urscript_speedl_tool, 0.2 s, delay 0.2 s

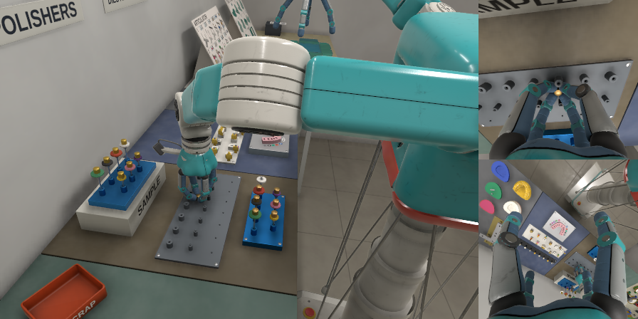R 175 159 884, 0 100 0, -26 0 -97, 126, tips 0 -73 123, 72 0 123, 0 72 123, -72 0 123. L -74 471 569, 0 100 1, -51 -1 86, 9, tips 0 11 124, 12 0 124, 0 -12 124, -11 0 124. Camera 1341, 2 55 84, 100 -4 0

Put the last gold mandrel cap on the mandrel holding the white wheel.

speedl(in_tool([0.000, 0.000, 0.000, 0.00, 0.00, 0.00]), a=5) # right
rq_move(0) # right
set_thumb([0.000, 0.000, 0.000]) # right
set_index([0.000, 0.000, 0.000]) # right
set_middle([0.000, 0.000, 0.000]) # right
set_ring([0.000, 0.000, 0.000]) # right
speedl(in_tool([0.000, -0.001, -0.037, 0.00, 0.00, 0.00]), a=5) # left
rq_move(255) # left
set_thumb([0.000, 0.000, 0.000]) # left
set_index([-0.006, 0.000, -0.001]) # left
set_middle([0.000, 0.008, -0.001]) # left
set_ring([0.008, 0.000, -0.001]) # left
